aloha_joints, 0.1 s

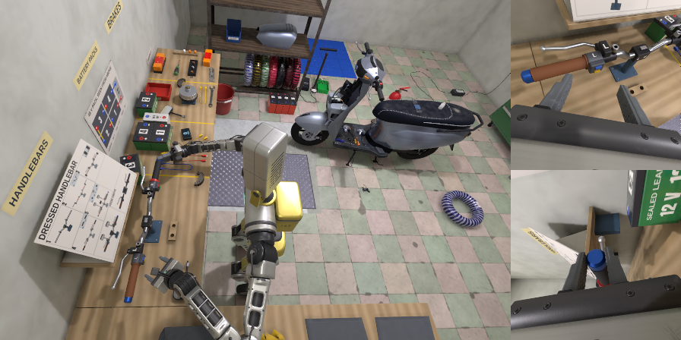R joints 10 51 -19 76 -6 39 -38, 552 -353 160, 82 55 14, 17 -1 -99, 28. L joints 43 79 -42 129 -111 46 20, 457 229 253, 67 -42 -62, -53 -85 0, 70. Torso joints 460. Base. Camera 200 467 1353, -12 -54 -83, -99 4 12
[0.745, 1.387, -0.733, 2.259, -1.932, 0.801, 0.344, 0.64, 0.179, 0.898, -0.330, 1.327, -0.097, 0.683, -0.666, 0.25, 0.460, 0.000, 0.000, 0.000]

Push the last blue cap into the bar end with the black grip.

[0.737, 1.401, -0.734, 2.252, -1.917, 0.780, 0.329, 0.64, 0.197, 0.884, -0.359, 1.352, -0.117, 0.677, -0.663, 0.00, 0.460, 0.000, 0.000, 0.001]
